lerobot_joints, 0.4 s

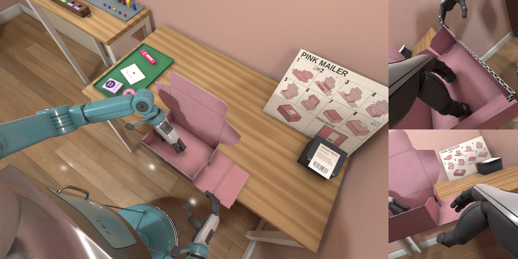R joints -38 23 -7 127 6 -6 73, 330 -171 844, 49 75 -44, 86 -49 12, 63, tips 15 7 124, 21 86 125, 4 86 125. L joints 46 22 -51 90 68 -73 -47, 448 38 817, 1 -1 -100, 2 100 -1, 62, tips 15 -8 124, 21 -85 125, 4 -85 125. Torso joints 303. Base. Camera 240 -197 1553, 38 24 -89, 57 -82 2
{"right_j1.pos": -37.8, "right_j2.pos": 22.7, "right_j3.pos": -6.5, "right_j4.pos": 127.5, "right_j5.pos": 5.8, "right_j6.pos": -5.6, "right_j7.pos": 73.4, "right_grip.pos": 66, "right_thumb_x.pos": 15.1, "right_thumb_y.pos": 7.4, "right_thumb_z.pos": 124.2, "right_index_x.pos": 20.9, "right_index_y.pos": 85.7, "right_index_z.pos": 125.2, "right_middle_x.pos": 4.3, "right_middle_y.pos": 85.6, "right_middle_z.pos": 125.3, "left_j1.pos": 45.7, "left_j2.pos": 21.8, "left_j3.pos": -50.6, "left_j4.pos": 89.8, "left_j5.pos": 68.5, "left_j6.pos": -72.6, "left_j7.pos": -46.6, "left_grip.pos": 65, "left_thumb_x.pos": 15.4, "left_thumb_y.pos": -8.1, "left_thumb_z.pos": 124.2, "left_index_x.pos": 21.1, "left_index_y.pos": -84.8, "left_index_z.pos": 125.4, "left_middle_x.pos": 4.4, "left_middle_y.pos": -85.4, "left_middle_z.pos": 125.0, "t1.pos": 302.6, "forward.pos": 0.0, "left.pos": 0.0, "turn_left.pos": 0.0}

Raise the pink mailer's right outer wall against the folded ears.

{"right_j1.pos": -39.3, "right_j2.pos": 11.2, "right_j3.pos": -7.6, "right_j4.pos": 115.8, "right_j5.pos": 6.8, "right_j6.pos": 7.6, "right_j7.pos": 73.9, "right_grip.pos": 66, "right_thumb_x.pos": 15.1, "right_thumb_y.pos": 7.8, "right_thumb_z.pos": 124.2, "right_index_x.pos": 20.9, "right_index_y.pos": 86.2, "right_index_z.pos": 125.2, "right_middle_x.pos": 4.3, "right_middle_y.pos": 85.4, "right_middle_z.pos": 125.3, "left_j1.pos": 45.1, "left_j2.pos": 21.8, "left_j3.pos": -50.5, "left_j4.pos": 89.1, "left_j5.pos": 68.9, "left_j6.pos": -71.9, "left_j7.pos": -47.6, "left_grip.pos": 63, "left_thumb_x.pos": 15.0, "left_thumb_y.pos": -10.9, "left_thumb_z.pos": 124.5, "left_index_x.pos": 21.2, "left_index_y.pos": -85.2, "left_index_z.pos": 125.5, "left_middle_x.pos": 4.4, "left_middle_y.pos": -85.4, "left_middle_z.pos": 125.0, "t1.pos": 302.3, "forward.pos": 0.0, "left.pos": 0.1, "turn_left.pos": 0.0}
